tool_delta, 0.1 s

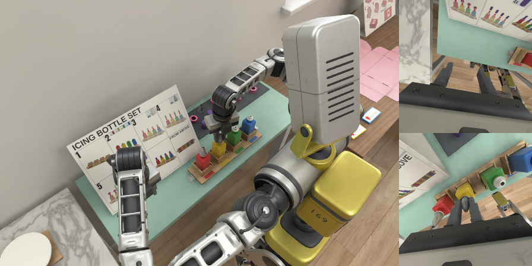R 77 810 608, 0 100 0, 92 0 40, 18. L -161 754 344, -1 100 0, 74 0 67, 57. Base. Camera 947, 0 79 61, 100 0 0

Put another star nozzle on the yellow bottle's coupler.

R500500505500500500482 L500500500 B500500500
